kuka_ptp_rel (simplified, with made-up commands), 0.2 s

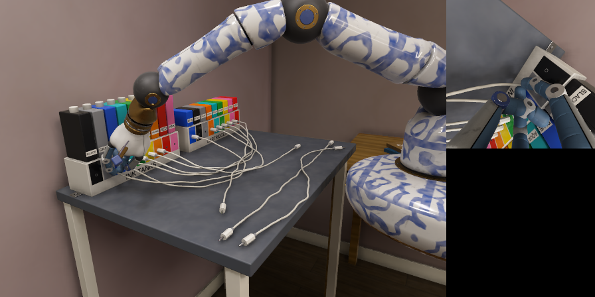R joints -38 58 -6 62 -26 33 52, 698 353 58, 57 3 -82, 82 3 57, 14, tips 0 28 102, 8 4 147, -7 3 147. Torso joints 535. Base. Camera 35 803 352, 57 -76 -31, -81 -59 -4

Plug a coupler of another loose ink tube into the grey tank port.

PTP_REL {A1 -0.13, A2 -0.22, A3 -0.14, A4 0.55, A5 -0.07, A6 -0.31, A7 0.22}
GRIP(17.3)
SET_index({index_x -7.0, index_y 4.6, index_z -4.2})
SET_middle({middle_x 5.3, middle_y 7.2, middle_z -2.4})
